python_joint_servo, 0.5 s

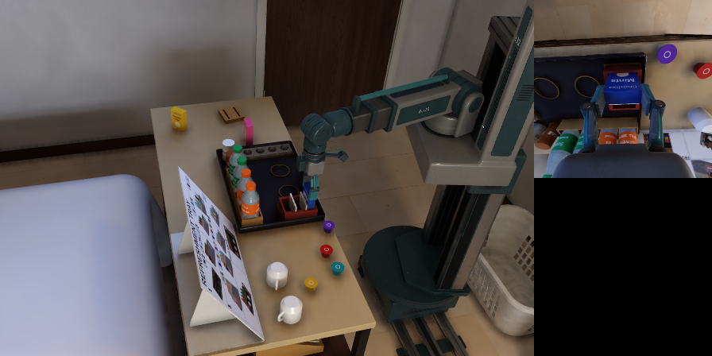R joints -31 94 49 50 0 -94 17, 526 286 102, -1 0 -100, -23 97 0, 54. Torso joints 602. Base. Camera 703 1532 1225, -3 -75 -66, -100 0 4
arm.servo_j([-0.539, 1.639, 0.049, 0.050, 0.004, -1.645, 0.303])
arm.gripper.move(0.054)
torso.move(0.602)
base.move(0.000, 0.000, 0.000)

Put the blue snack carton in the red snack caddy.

arm.servo_j([-0.540, 1.616, 0.048, 0.049, 0.003, -1.620, 0.303])
arm.gripper.move(0.068)
